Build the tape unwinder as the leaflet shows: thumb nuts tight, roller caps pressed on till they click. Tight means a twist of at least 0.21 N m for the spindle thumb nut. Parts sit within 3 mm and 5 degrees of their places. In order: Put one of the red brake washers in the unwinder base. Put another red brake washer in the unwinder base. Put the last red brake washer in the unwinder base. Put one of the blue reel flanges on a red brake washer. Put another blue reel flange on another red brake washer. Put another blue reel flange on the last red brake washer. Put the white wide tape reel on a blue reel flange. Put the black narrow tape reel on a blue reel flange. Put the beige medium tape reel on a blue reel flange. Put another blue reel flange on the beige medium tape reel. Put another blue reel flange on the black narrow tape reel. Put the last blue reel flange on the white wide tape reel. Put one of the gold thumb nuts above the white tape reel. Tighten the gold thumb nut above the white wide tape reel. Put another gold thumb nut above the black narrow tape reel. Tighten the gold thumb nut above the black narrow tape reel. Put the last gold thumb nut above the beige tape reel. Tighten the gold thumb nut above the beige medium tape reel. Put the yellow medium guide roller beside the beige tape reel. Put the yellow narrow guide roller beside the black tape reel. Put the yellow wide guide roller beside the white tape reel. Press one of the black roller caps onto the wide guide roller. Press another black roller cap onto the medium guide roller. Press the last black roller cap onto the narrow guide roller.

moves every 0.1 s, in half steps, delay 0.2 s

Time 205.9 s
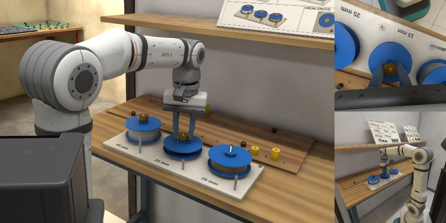C523 R513603440500600500402500518030e460538364

R498500499500500500510
hold
hold
hold
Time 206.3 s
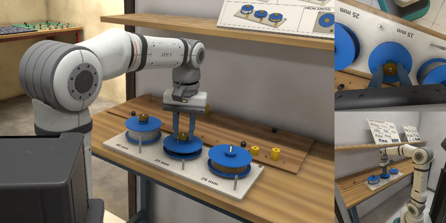C523 R513604440501600500402500519039e460538364

R500500500500492500500
R500500500500452500500
R500500500500408500500
R500500500500386500500
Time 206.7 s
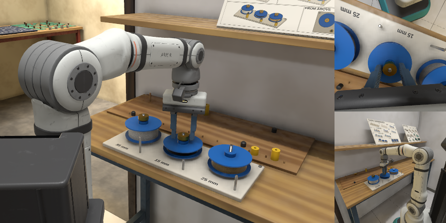C523 R513604440501600500400500505040e460538364

R502500501500382500500
R502498501500380500500
R500498500500384500500
R498500499500400500500
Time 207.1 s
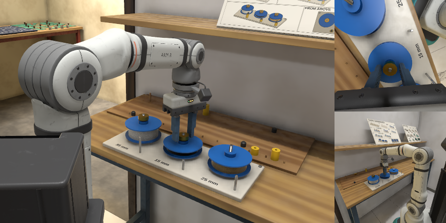C523 R513604440500600501430501428040e460538364

R500500500498422499479
R500500500498456499500
R500500500500484500500
hold
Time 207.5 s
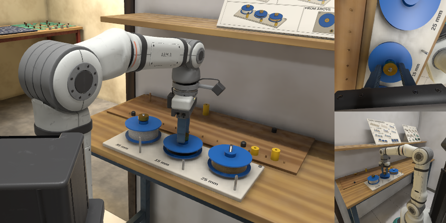C523 R513603440501600500480500402040e460538364

hold
hold
R500500500500506500500
R500500500500538500500
R500500500500572500500
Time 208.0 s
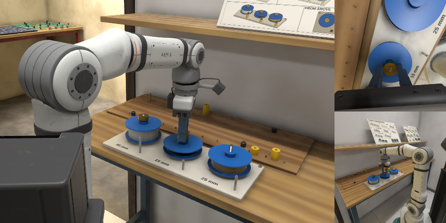C523 R513604440500600500481500402030e460538364

R500500500500588500500
R500500500500592500500
R501500498500592500500
R501500498500586500500
